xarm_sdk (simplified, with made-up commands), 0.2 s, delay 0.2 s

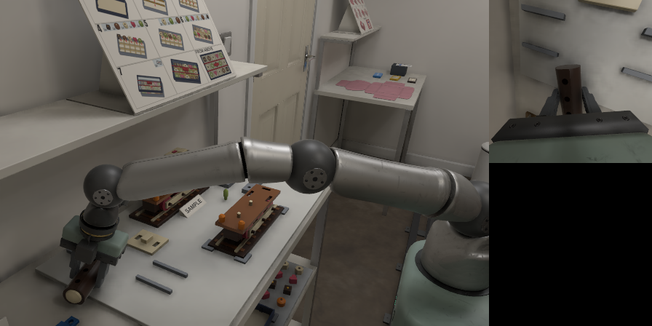R 706 430 39, 27 10 -96, -90 -33 -29, 43. Base. Camera 164 837 591, 40 -81 -43, -89 -46 4
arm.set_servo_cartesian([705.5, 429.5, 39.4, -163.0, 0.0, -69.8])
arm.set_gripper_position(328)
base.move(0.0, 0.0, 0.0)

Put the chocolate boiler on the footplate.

arm.set_servo_cartesian([685.0, 393.5, 91.9, -162.9, 0.0, -72.7])
arm.set_gripper_position(282)
